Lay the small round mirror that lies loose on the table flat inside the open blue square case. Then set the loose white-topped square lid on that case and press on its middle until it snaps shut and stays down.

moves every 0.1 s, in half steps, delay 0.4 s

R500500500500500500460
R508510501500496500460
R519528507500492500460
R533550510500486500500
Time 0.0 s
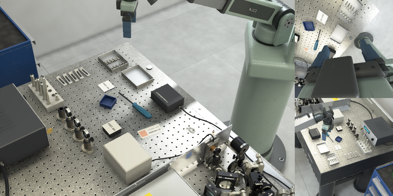C545 R491724569500600500515500599094e511677578

R545566514500480500460
R550578517500478500460
R550584517500476500467
R544586516500476500500
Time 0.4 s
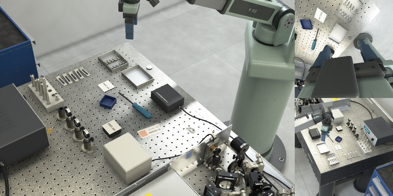C545 R493728569500600500511500599083e513679579

R543588514500476500500
R535588511500476500500
R529592508500476500500
R517580506500480500500
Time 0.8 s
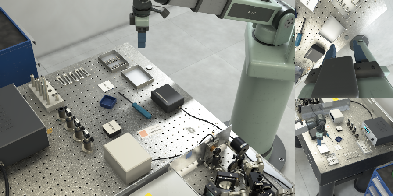C545 R504747573500600500492500600043e525698583

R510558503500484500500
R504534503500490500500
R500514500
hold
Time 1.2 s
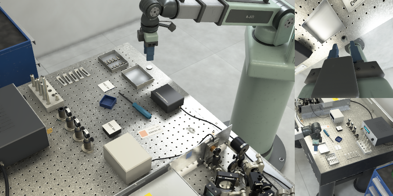C545 R510765575500600500476500597037e532714586

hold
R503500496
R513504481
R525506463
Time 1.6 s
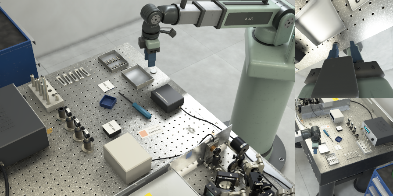C545 R511769575500600500472500596037e532718586

R533510452
R533516452
R523522467
R508522487
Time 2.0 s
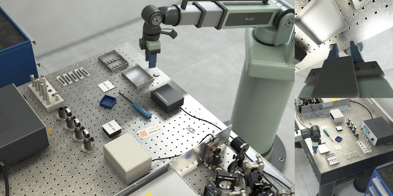C545 R513770571500600500472500596037e535718583

R500518498
R500512500
hold
R500502500
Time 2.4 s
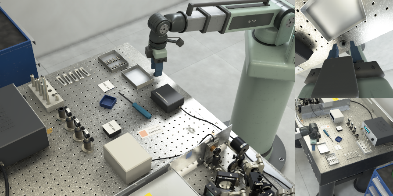C545 R518773565500600500472500596037e539721577

R500500500500500500463
hold
hold
hold
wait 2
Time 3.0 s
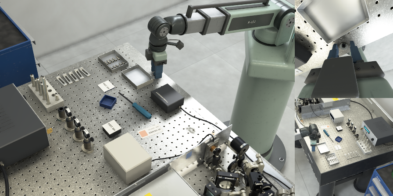C545 R518775564500600500472500596037e539723577

hold
hold
R500484500
R498466498
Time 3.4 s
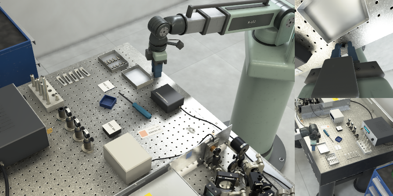C545 R518775564500600500472500596024e539723577

R489454490
R477456479
R455464458
R435478439500502500500
R428490434500514500500
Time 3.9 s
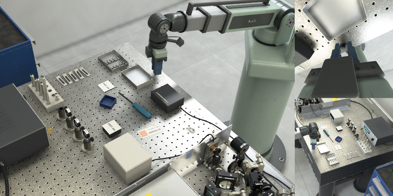C545 R517770564500600500472500596024e538718576

R433496439500528500500
R437500441500536500500
R439500442498538500500
R439500442498538500500
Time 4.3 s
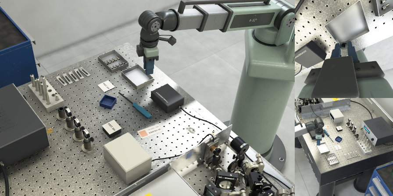C545 R507764554500600500473500596024e530713569

R437500441500538502500
R435500441500538502500
R437500441500538500500
R439502442500538500500
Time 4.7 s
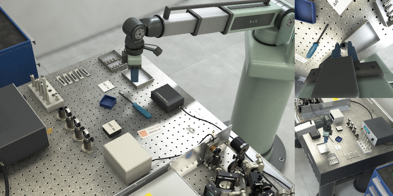C545 R493764541501600500502500600024e513712554

R443504444500534500500
R451506455498522500500
R462508465
R480506481
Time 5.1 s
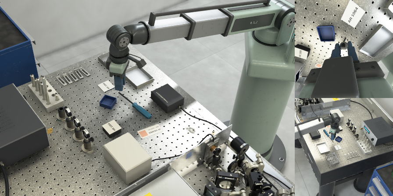C545 R479764528500600500529499596024e499712542

R493502493
R500500500
hold
R500502500
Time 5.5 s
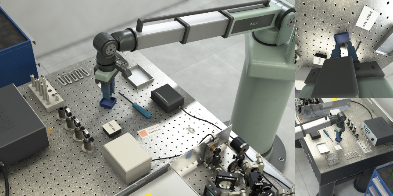C545 R472766521501600500539500592024e492713536

R500508500
R500516500
R500522500
R500524500
R502522500
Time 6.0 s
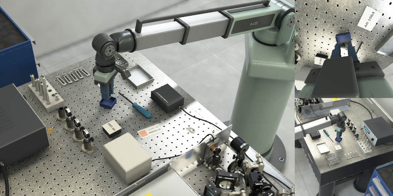C545 R471766521500600500539500592024e491713535

R502522500
R500518500
R498512500502500500510
R500506500502500500505
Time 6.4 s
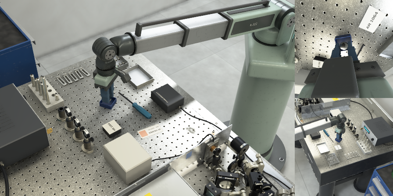C545 R471770521500600500539500592024e491717535

hold
hold
hold
hold
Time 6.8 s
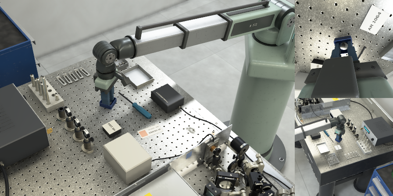C545 R471774521500600500539500592024e491720535

hold
hold
R500500500500500500494
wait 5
R500490502
R500472502
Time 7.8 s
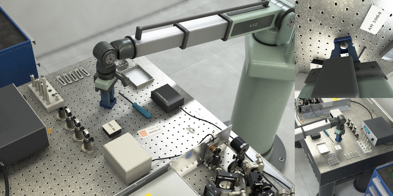C545 R471774521500600500539499592023e492720535

R495458520
R492454547500500500503
R491464567500508500540
R491482567500522500540
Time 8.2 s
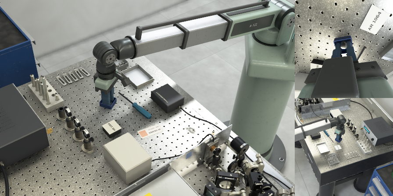C545 R471772521500600500539499592020e491718535

R492498559500532500540
R492506558500538500535
R493510552500538500500
R493516541500538500500
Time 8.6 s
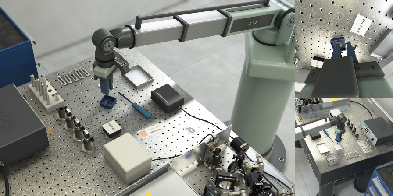C545 R470764531500600500542500591023e490712545

R495520526500536500500
R498520514500536500500
R499514504500528500500
R500506502500514500500
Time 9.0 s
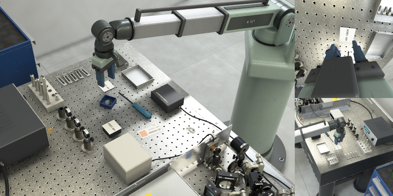C545 R469765541500600500562500579054e490713553

hold
hold
hold
R500520500
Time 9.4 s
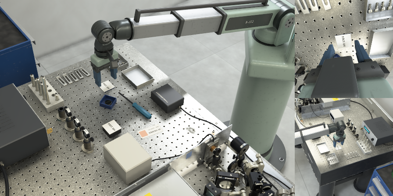C545 R468769545500600500580500560062e489716557

R500536500
R500536500
R500522500
R500512498
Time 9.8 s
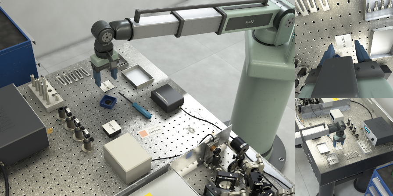C545 R468769545500600500580500560062e489716557

hold
R500500500
R500500500500502500483
hold
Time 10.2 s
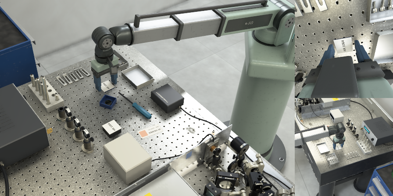C545 R468776545500600500580500560062e489722557

R500500500
hold
hold
hold
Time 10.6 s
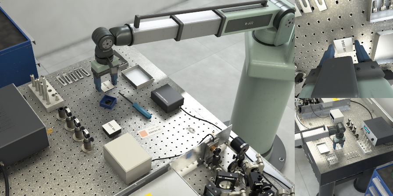C545 R468776545500600500581500559062e489722557

R500500500500500500492
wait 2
R500482500
R501462494
R503442474
R507436450500496500500
R510448441500484500500
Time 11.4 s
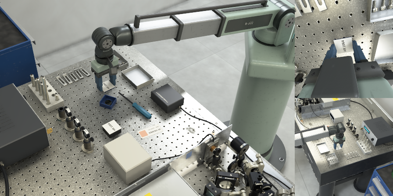C545 R468776545500600500581500559050e489721557

R508470442500472500500
R507486444500464500500
R507492444500462500500
R506496452500462500500
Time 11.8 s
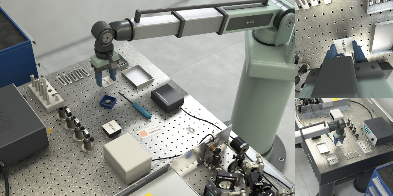C545 R469764538500600500579500561050e490711549

R507496461500462500500
R504498470500462500500
R503500480500466500500
R502502488500478500500
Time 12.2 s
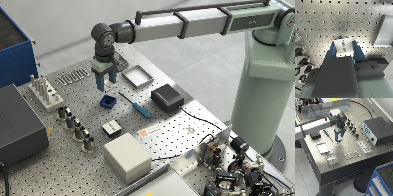C545 R470761527500600500562500579050e491709539

hold
R500500500
hold
R500502500
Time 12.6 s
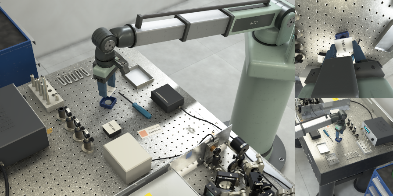C545 R471761521500600500542500591050e491708535

R500518500
R500536500
R500544500
R500540500
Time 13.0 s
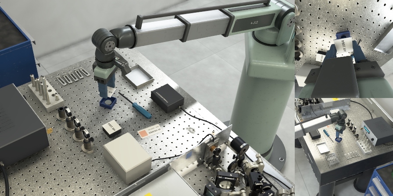C545 R471761521500600500538500592050e491708535

R500528500
R500518500500500500510
R500508500500500500508
hold
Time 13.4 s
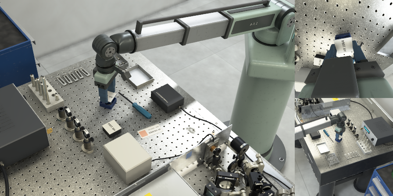C545 R471768521500600500538500592050e491714535

hold
hold
hold
hold
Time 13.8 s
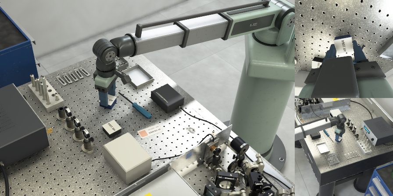C545 R471771521500600500538500592060e491718535

hold
R500490500
R500480500500500500460
R500476500500500500460
R500480500500500500460
R500484500500500500460
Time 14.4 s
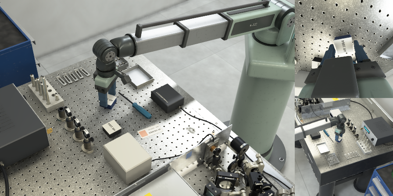C545 R471771521500600500538500592058e491717535

R500490500
R500498500
R500504500
R500510500
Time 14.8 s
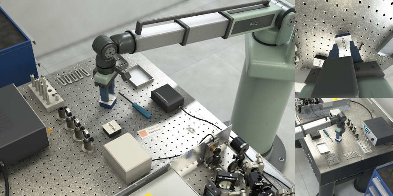C545 R471767521500600500538500592031e491714535

R500512500
R500516500
R500518500
R500520500
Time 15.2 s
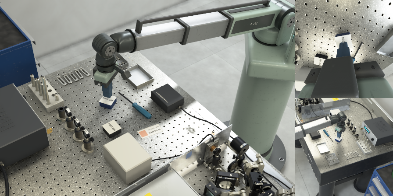C545 R471766521500600500538500592000e491714535

R500518500
R500516500
R500520500
R500526500
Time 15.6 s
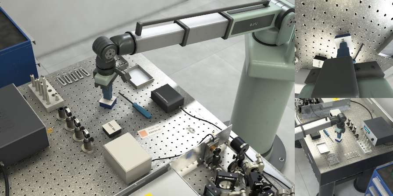C545 R471769521500600500538500592000e491716535

R500530500
hold
hold
R500508500
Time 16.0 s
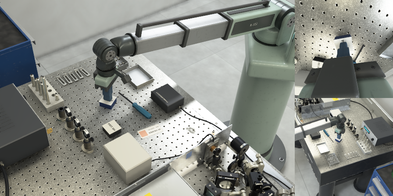C545 R471771521500600500538500592000e491717535

R500486500500500500540
R500458500500500500540
R500436500500500500540
R500428500500500500540
R500432500500500500540
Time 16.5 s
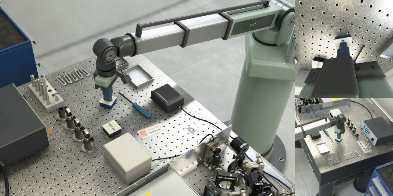C545 R471771521500600500538500592000e491717535

R500438500500500500540
R500454500500500500540
R500474500500500500540
R500492500500500500540
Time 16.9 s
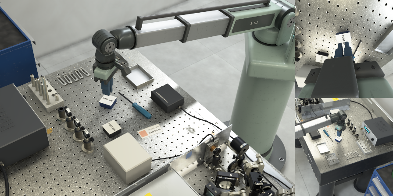C545 R471758521500600500538500592017e491705535

R500500500500500500540
R500500500500500500536
hold
hold
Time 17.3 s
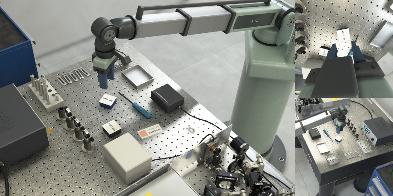C545 R471750521500600500538500592053e491699535

hold
hold
hold
hold
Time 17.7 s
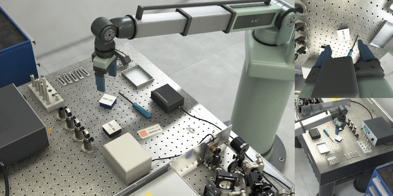C545 R471750521500600500538500592085e491699535

hold
hold
hold
hold
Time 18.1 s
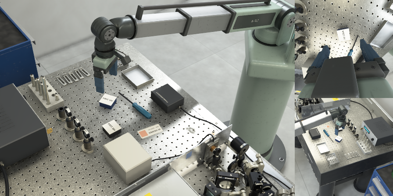C545 R471750521500600500538500592094e491699535

hold
hold
hold
hold
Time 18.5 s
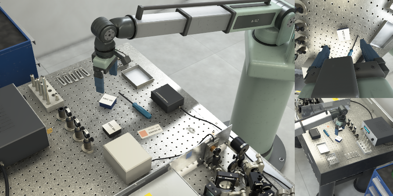C545 R471750521500600500538500592094e491699535

done
